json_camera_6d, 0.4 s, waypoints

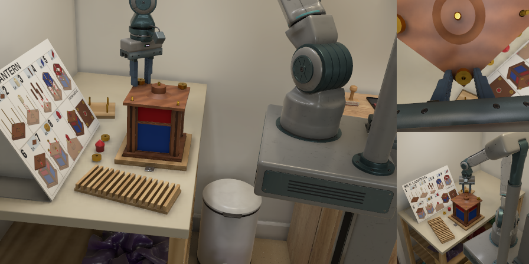R -163 -147 1242, -8 89 44, -74 25 -63, 35. Base. Camera 619, 8 -89 -44
{"arm": {"position": [-0.163, -0.147, 1.242], "rotation": [0.671, 0.372, -0.642, -0.738, 0.246, -0.628], "gripper": 0.035}, "base": [0.000, 0.000, 0.000]}

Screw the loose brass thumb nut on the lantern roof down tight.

{"arm": {"position": [-0.163, -0.146, 1.242], "rotation": [0.526, 0.411, -0.745, -0.847, 0.174, -0.502], "gripper": 0.000}, "base": [0.000, 0.000, 0.000]}
